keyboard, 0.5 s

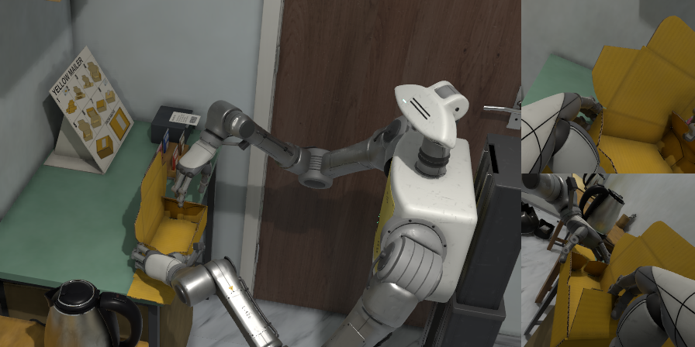R -88 1248 1616, -8 100 -5, -66 -9 -75, 65, tips 12 9 134, 27 103 135, 6 77 131, -11 43 72. L -135 1305 1441, 13 46 88, 99 -2 -14, 104, tips 9 10 131, 28 -123 127, 10 -124 129, -11 -118 128. Base. Camera 1347, 5 58 81, 100 -8 0

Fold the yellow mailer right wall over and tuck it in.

R> a5 f5 s1 i1 q11 l1 z6 index 0 -11 -2 middle 2 13 -2 L> x2
